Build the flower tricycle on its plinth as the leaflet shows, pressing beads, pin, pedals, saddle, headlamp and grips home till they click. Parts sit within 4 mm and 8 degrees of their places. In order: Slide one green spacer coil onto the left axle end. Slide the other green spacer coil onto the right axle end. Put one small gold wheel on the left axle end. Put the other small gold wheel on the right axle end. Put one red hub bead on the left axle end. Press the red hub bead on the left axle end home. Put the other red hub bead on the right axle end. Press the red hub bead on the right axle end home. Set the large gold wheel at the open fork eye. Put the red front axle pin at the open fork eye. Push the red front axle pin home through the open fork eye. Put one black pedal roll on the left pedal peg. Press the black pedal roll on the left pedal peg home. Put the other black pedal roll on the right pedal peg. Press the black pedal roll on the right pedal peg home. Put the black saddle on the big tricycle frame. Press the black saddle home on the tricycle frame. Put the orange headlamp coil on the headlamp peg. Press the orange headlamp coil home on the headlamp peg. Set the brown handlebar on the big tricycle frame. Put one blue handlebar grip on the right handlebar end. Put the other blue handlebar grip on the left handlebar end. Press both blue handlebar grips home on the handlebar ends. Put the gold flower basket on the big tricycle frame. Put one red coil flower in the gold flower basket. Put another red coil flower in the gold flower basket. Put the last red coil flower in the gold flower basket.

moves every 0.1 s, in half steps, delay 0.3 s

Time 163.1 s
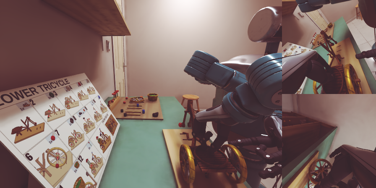C515 R569563321409542503497501400062t515493624i515595625m506544574e554509372 L545559325500600501548501412000t515463624i516444625m506456574e622528303

R471418573505518485500t500513500i500488500e485390572
R467420573506518487500t500511500i500495500e491388586 Lt500502500
R461424575504518486500t500510500i500496500e495394603
R454426576504518486500t500498500i500499500e493410616
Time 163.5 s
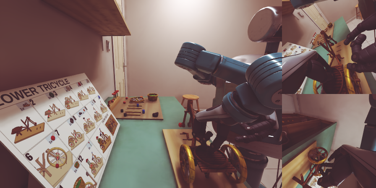C515 R564548336415552513488504401035t515510624i515576625m506544574e546492386 L545559325500600500548500412000t515462625i516443625m506456574e622528303

R447430573501520487500t500501499i500494499m500500499e483442615 Lt500502500
R440434569501520489500t500501500i500499500m500500501e470474609 Li500499501
R431440565498520490500t500505500m500500501e461500605
R425444563495518491500m500500501e457520599
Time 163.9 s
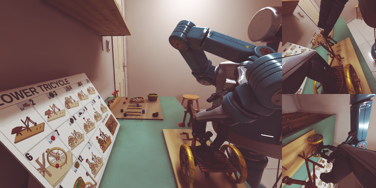C515 R556532352423559524476508403025t515517624i515572625m506544574e544474409 L545559325500600500548500412000t515462624i516443625m506456574e622528302

R419454562494518495500t500502500i500498500e459528600
R414464564491518496500t500506499i500493499m500500498 Lt500499500
R414474568490518498500t500501500i500499500m500501500
R413484570490518498500t500506499i500496499m500500499 Li499498500
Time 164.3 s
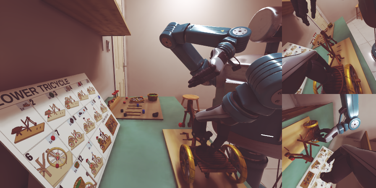C515 R541520366431565532464507407021t515521624i515571625m506543574e535477431 L545559325500600501548501412000t515464624i516444626m506456574e622528302

R416492574490516498500t500499501i500504501m500500501
R418498579491516496500 Li499497500
R422502583493516497500
R424506584495514498500 Li499498501
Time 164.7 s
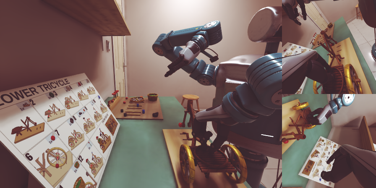C515 R523515381437569535453502412015t515525624i515567625m506544573e530488452 L545559325500600501548501412000t515463624i516444626m506456574e622528302

R428510586495514498500e504582572
R429512588494516495500
R432514590495516496500
R436516592497514497500
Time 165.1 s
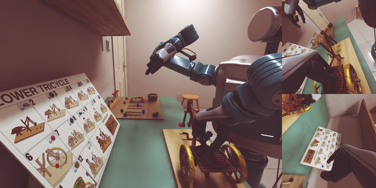C515 R509516397442573537445499417019t515523625i516570626m506544574e529500465 L545559325500600500548501412000t515462624i516443625m506456574e622528302

R440522593497514497500
R443522595497514497500
R445522596499514497500 Li499497500
R447524597499514497500
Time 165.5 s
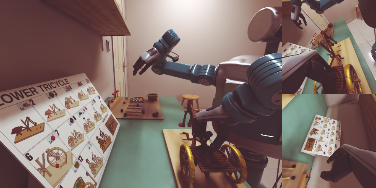C515 R496519416449576540436498423019t515523625i516570626m506544574e533515479 L545559325500600501548501412000t515462624i516444626m506456574e622529302

R451528597499514497500
R456532596501514498500
R462536597503514499500
R468538600503514499500
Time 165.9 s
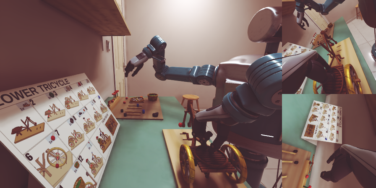C515 R484524437455578543429498430019t515523625i516570626m506544574e541527488 L545559325500600501548501412000t515462624i516444625m506456574e622529302

R471540601504514500500
R474542600504514500500 Lt500501501i499498501
R477548597504514502500
R483554595505512502500
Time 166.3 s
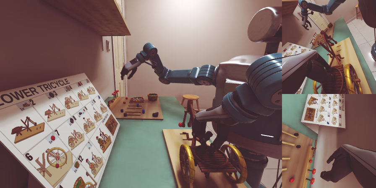C515 R476531458461579548422500438019t515523625i516570626m506544574e549534495 L545559325500600500548501412000t515462624i516443625m506456574e622529302

R489562592507512503500 Lt500502500
R496568586506512505500
R499574583506512505500e550536512
R498574581508512506500e547536508
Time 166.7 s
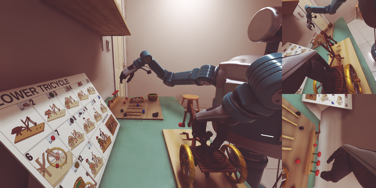C515 R472541480466577554416501445019t515523625i516570626m506544574e558540500 L545559325500600500548500412000t515462625i516444626m506456574e622528302

R498572567506510505500e538530504
R501564551505508504500e534526502
R501548531503504503500e522516501
R500532515e513512500
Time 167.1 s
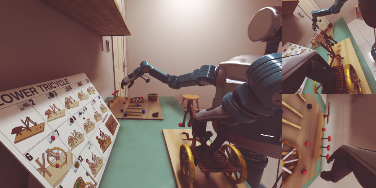C515 R472557500469572562411501454019t515523625i516570626m506544574e571548503 L545559325500600501548501412000t515463624i516444626m506456574e622529302

R498516504
hold
hold
hold
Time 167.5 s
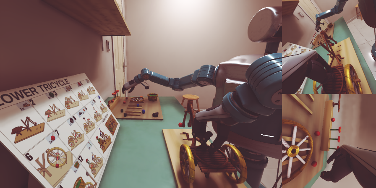C515 R472566506469571564410500456019t515523625i516570626m506544574e574551503 L545559325500600501548501412000t515463624i516444626m506456574e622528302

hold
R500506500 L501512498
R500516500 L499516497
R500528500 L499522497i499497500
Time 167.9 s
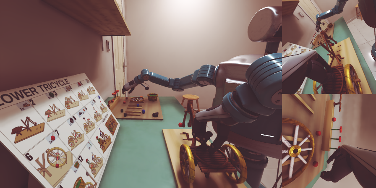C515 R472567506469571563410500456019t515523625i516570626m506544574e574551503 L545559325500600501548501412000t515463624i516444626m506456574e622528303

R499536497 L499528497
R499538497 L499530497
R499534497 L499532497i499497501
R496524498
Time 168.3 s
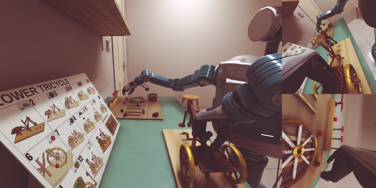C515 R472571506469571564410500456019t515523625i516570626m506544574e575552503 L545560325499600501548501412000t515463624i516444625m506456574e622529303

R496514498
Re499506497
hold
hold
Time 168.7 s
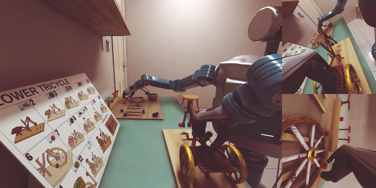C515 R472576506469571564410500456019t515523625i516570626m506544574e576553502 L545560325499600500548501413000t515463624i516443625m506456574e622529303

Rt500505500i500496500
Rt500507500i500494500
Rt500507500i500494500 Lt500500501
Rt500506500i500494500
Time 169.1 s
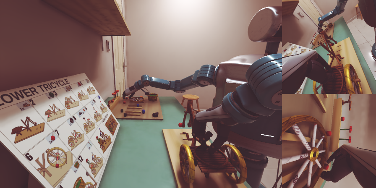C515 R472577506469571563410500456019t515523625i516570626m506544574e576554502 L545560325499600500548501412000t515463624i516444625m506456574e622529303

Rt500505500i500494500
Rt500505500i500494500 Li499498501
Rt500502499i500497499 Lt501501501
Rt500506498i501493498m500500499
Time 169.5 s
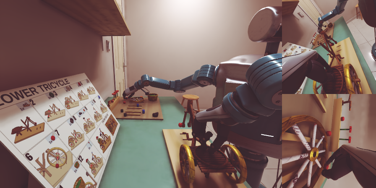C515 R472577506469571563410500456009t515530625i516564626m506544574e576554502 L545560325499600500548501413000t515462624i516443625m506456574e622529303

Rt501511496i502489496m500500497
Rt501515495i502487495 Lt501502500
Rm500500497
R498496499i502487496m500500497
